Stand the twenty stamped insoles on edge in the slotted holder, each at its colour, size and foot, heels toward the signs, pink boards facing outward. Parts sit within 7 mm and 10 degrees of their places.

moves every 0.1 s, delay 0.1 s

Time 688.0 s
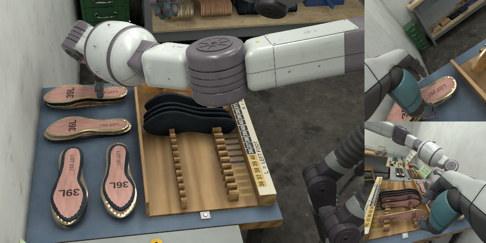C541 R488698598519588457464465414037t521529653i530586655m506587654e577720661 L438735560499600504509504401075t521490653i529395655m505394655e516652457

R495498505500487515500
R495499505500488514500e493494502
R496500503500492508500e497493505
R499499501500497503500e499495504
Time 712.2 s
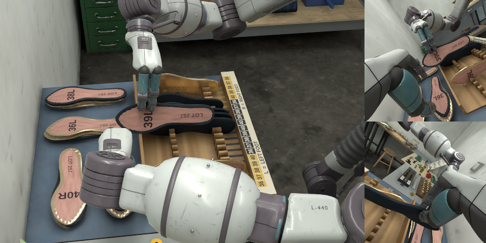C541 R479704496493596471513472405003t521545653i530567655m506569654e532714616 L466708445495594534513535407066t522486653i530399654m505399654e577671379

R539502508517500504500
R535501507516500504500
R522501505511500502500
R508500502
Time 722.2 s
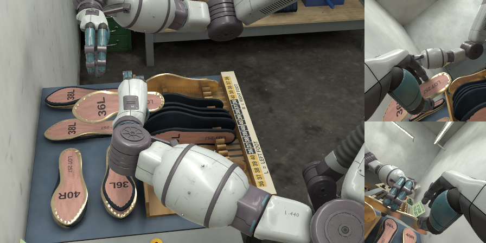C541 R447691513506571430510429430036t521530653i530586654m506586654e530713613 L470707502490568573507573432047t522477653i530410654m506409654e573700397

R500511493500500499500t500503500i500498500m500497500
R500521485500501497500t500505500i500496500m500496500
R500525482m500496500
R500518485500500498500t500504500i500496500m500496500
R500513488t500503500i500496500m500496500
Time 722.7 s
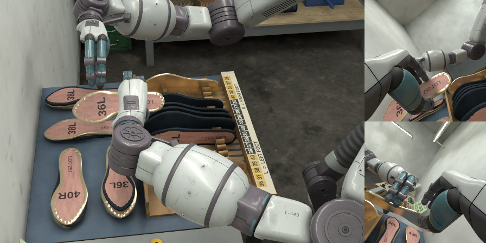C541 R447698509508571430507429430028t521534653i530583654m506582654e531716610 L470707502490568573507573432047t522477653i530410654m506409654e573700397

R501510491t500503500i500496500m500496500
R501506495t500503500i500496500m500496500
Rt500503500i500496500m500496500 Lt502478496
Rt500503500i500496500m500496500
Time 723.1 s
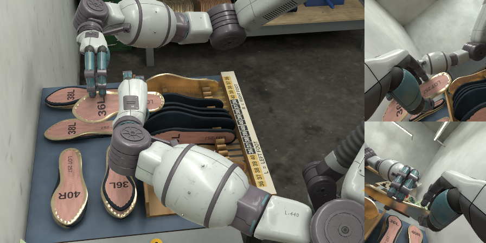C541 R447703505509571430507429430020t522537653i530578654m506577654e532717607 L470707502490568573507573432047t522477653i530410654m506409654e573700397

Rt500503500i500496500m500496500
Rt500503500i500496500m500496500
Rt500503500i500496500m500496500
Rt500504500i500495500m500496500
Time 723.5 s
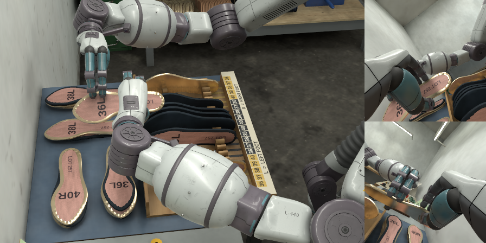C541 R447703505509571430507429430011t522541653i530573654m506572654e532717607 L470707502490568573507573432047t522477653i530410654m506409654e573700397

Ri500495500m500496500
Rt500501500i500495500m500495500
R499500501t500503499i500498499m500499499
Rt501510497i500495497m500499498
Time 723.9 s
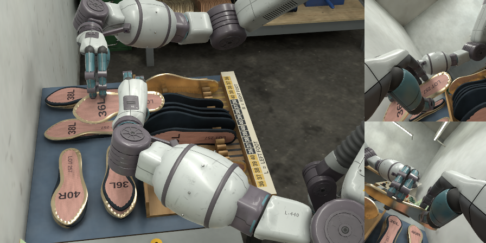C541 R447703505509571430507429430005t522543653i530568655m506568655e532717607 L470707502490568573507573432047t522477653i530410654m506409654e573700397

Rt501516495i499492496m500498498
Rt501516495i499491496m501496498
Ri499490496m501495498
Lt501489499i500507499m500504499
L501501500500500501500t501500500i500501500m500501500
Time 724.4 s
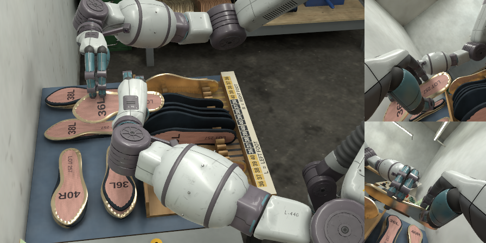C541 R447703505509571430507429430003t522545653i529568654m506569654e532717607 L469707502490568573507573432047t522477653i530410654m506409655e573700397

Lt500501500i500499500m500499500
Li500499500
R500499500 L501494493i500499500m500499500
L502484483t500501500i500499500m500499500
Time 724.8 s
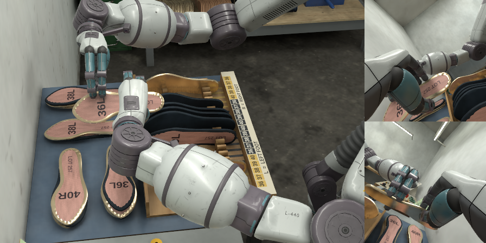C541 R447703505509571430507429430003t522545653i529568654m506568654e532717607 L470707502489568573506573432051t521479653i530408655m506408655e573701397

L502477470499500500500t501504500i500495500m500495500
L502478460498500499500t500507500i500492500m500491500e509480480
L501486454495500499500i500493500e509477479
L498496451492500499500e508477481
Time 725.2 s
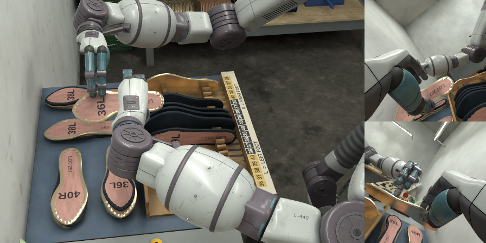C541 R447702505509571430507429430003t522545653i529568654m506568654e532717607 L471700491490569572506572431059t522482653i530403655m506403655e576696391

R508501492503501501500 L497504450490500498500t500501500e507479484
R522501478508501502500 L497507451490500498500i500499500e506481486
R534501466513500503500 L497507451490500498500e505481487
R539500463515500504500 L498506450490500498500e504481488
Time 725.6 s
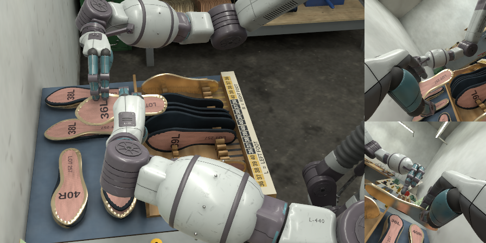C541 R451703501507574433507433426003t522545653i529568654m506568654e533717608 L471700470491577563508563423066t522486653i530399655m506399655e580687384

R539500463515501504500 L498506450489499498500e504482489
R538501463514501504500 L497507450489499499500e503483491
R537501463514500504500 L496508451489500499500e501484493
R537501463514500504500 L496507450489500498500e500485494
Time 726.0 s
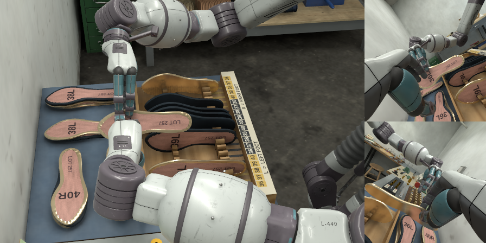C541 R467704487501587451510451413003t522545653i529568654m506568654e532716609 L470704449492586551511551415066t522486653i530399655m506398655e582680380

R537502463514500504500 L497508451489500498500e499486495
R537501462514500504500 L497507451489500498500e498486496
R538500463515500504500 L498505461492500499500e498489497
R538501462515500503500 L499503480
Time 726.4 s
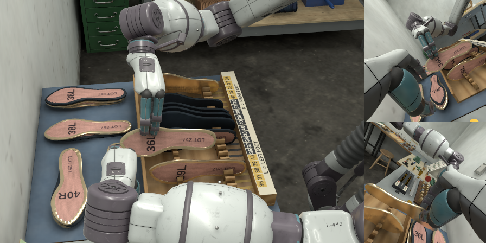C541 R482705473495595470512470405003t522545653i529568654m506568654e526712602 L470707428495592538512538408066t522486653i530399655m506398655e581674378

R537501462514501504500 L500501496498500500500
R537502463514501504500 L500499501
R530502472511500503500 L500499501
R515500485
